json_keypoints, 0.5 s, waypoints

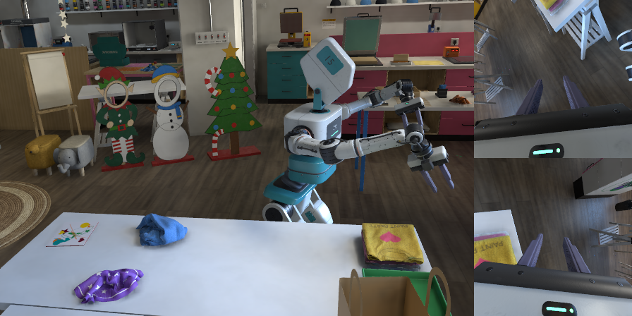R 676 -311 1010, 41 34 -85, 90 0 44, 50. L 486 188 1049, 37 -50 -79, -91 0 -42, 51. Base. Camera 809 -1976 1725, -49 80 -35, 86 51 -4
{"right": {"points": [626.9, -352.2, 1111.9, 644.9, -311.3, 995.2, 707.5, -311.3, 1025.6]}, "left": {"points": [442.3, 248.0, 1143.1, 454.5, 188.3, 1033.8, 518.5, 188.5, 1063.6]}, "base": [0.0, 0.0, 0.000]}

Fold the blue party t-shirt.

{"right": {"points": [626.3, -352.4, 1112.3, 644.4, -311.5, 995.6, 707.0, -311.5, 1026.1]}, "left": {"points": [441.7, 247.9, 1143.4, 454.0, 188.2, 1034.1, 518.0, 188.5, 1064.0]}, "base": [-143.9, -0.2, 0.000]}
